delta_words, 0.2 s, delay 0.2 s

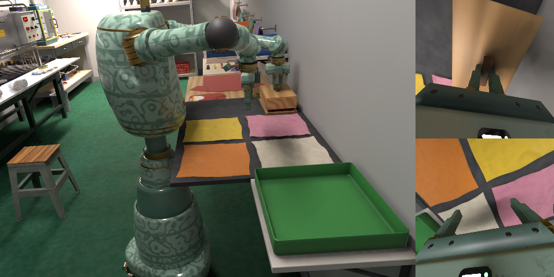R 131 414 1214, 0 100 0, 18 0 98, 110. L 317 481 1606, 0 100 0, 100 0 1, 18. Base. Camera 583, -3 42 91, 100 7 0

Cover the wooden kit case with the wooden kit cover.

R right 0 L left 1 down 6 close 18
